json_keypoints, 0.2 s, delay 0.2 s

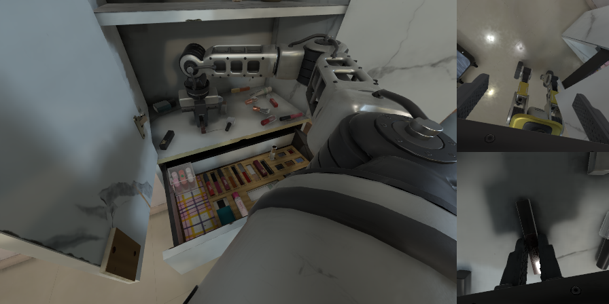R 465 -364 990, 14 -11 -98, -61 -79 0, 15. L 385 165 1270, 0 -2 -100, 9 -100 2, 110. Base. Head -50 45. Camera 92 -62 1314, 45 -54 -71, -77 -64 0
{"right": {"points": [447.9, -351.0, 1107.8, 475.6, -349.8, 989.8, 454.4, -377.5, 989.7]}, "left": {"points": [385.4, 167.5, 1390.0, 390.8, 100.5, 1271.3, 379.6, 230.0, 1268.8]}, "base": [0.0, 0.0, 0.000], "head": [-0.874, 0.785]}

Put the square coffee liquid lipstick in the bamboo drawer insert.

{"right": {"points": [434.6, -347.6, 1131.5, 460.6, -348.4, 1013.4, 442.5, -372.4, 1013.4]}, "base": [-0.1, 0.0, 0.000], "head": [-0.872, 0.785]}
